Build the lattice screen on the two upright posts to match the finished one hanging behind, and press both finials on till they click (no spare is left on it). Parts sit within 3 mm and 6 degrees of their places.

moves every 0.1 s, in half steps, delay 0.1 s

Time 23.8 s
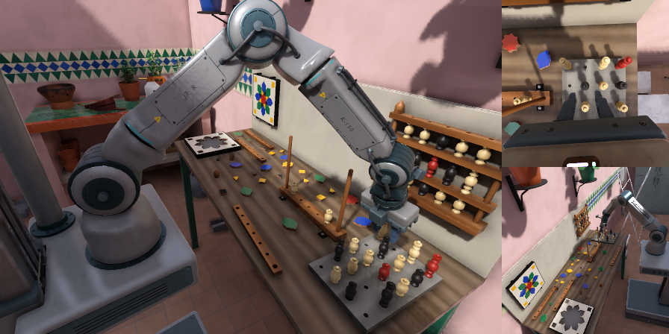C528 R588611371529594518551501414035e502501375

R538508468
R518508482
R507504493
hold
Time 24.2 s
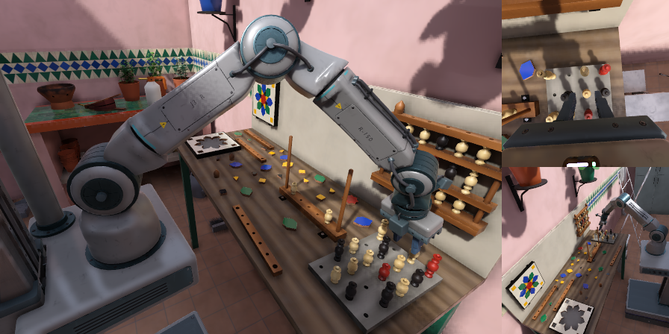C528 R596613365530594516547500412035e508508373

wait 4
R500500500
hold
hold
R500508500
R500520500
R502540500502502500500
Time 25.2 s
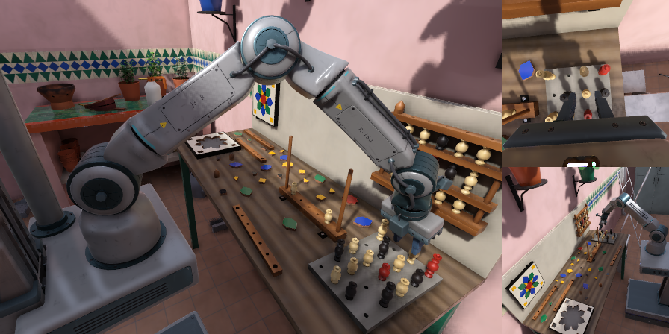C528 R596613365530594516547500412035e508508373

R502554500e520530498
R500560500e520534498
R500558500e519530494
R498544500e515524494
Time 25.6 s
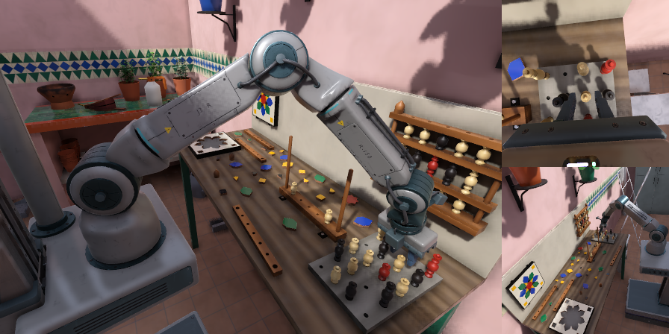C528 R596624365530594516546500411035e512514373

R498528498
hold
R500502500
hold
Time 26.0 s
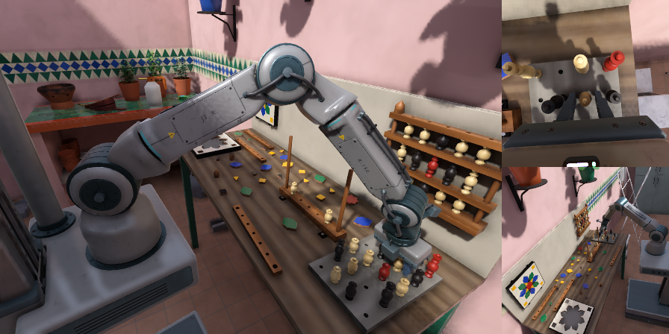C528 R596630365530594516546500411035e514518371

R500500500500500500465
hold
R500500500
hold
